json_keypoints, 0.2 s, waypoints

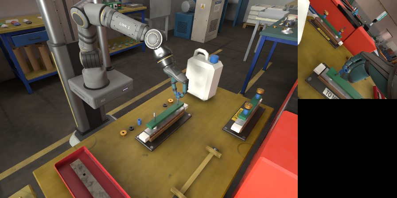R 584 58 128, 2 1 -100, 100 0 2, 7, tips 13 28 104, 19 50 105, 5 47 105. Base. Camera 876 -404 497, -56 58 -59, 72 70 0
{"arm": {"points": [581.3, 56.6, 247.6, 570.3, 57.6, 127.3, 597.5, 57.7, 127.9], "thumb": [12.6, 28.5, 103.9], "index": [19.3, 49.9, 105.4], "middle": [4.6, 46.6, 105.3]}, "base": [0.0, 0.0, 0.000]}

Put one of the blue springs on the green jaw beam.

{"arm": {"points": [580.4, 56.3, 232.3, 573.0, 57.3, 112.1, 593.0, 57.4, 112.6], "thumb": [12.6, 41.5, 98.9], "index": [17.9, 41.5, 102.3], "middle": [4.5, 41.1, 102.8]}, "base": [0.1, 0.0, 0.000]}
